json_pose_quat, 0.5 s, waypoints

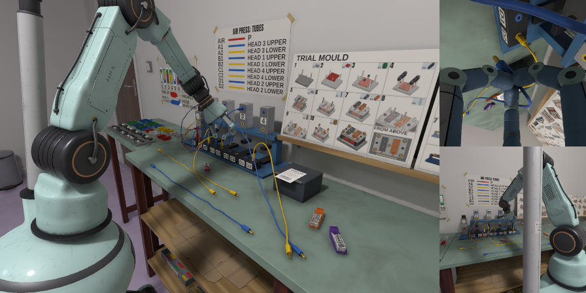R 509 66 155, 41 -43 -81, 64 -49 59, 1, tips 0 -7 129, 9 3 132, -9 3 132. Base. Camera -111 -610 438, 60 73 -34, 77 -64 -2
{"arm": {"position": [0.509, 0.066, 0.155], "rotation": [0.295, 0.858, 0.409, 0.100], "gripper": 0.001, "thumb": [0.000, -0.007, 0.129], "index": [0.009, 0.003, 0.132], "middle": [-0.009, 0.003, 0.132]}, "base": [0.000, 0.000, 0.000]}

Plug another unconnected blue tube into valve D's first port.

{"arm": {"position": [0.579, 0.058, 0.099], "rotation": [0.306, 0.815, 0.458, 0.179], "gripper": 0.000, "thumb": [0.000, -0.003, 0.126], "index": [-0.004, -0.003, 0.122], "middle": [0.004, -0.003, 0.123]}}
